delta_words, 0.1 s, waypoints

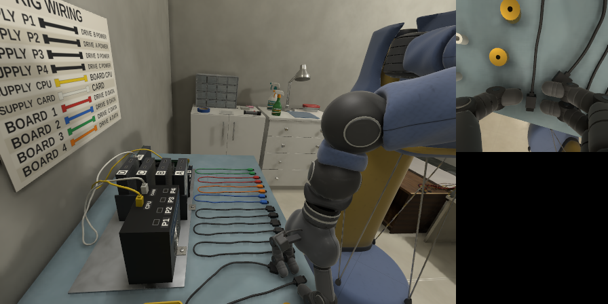R 175 426 287, -5 100 -2, -36 0 93, 26, tips 0 -25 159, 15 23 160, -15 23 160. Base. Camera 1231, 3 41 91, 100 -7 0

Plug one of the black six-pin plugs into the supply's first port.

R down 1 tipaway 0 close 11t500505500i500495500m500495500 B500500500
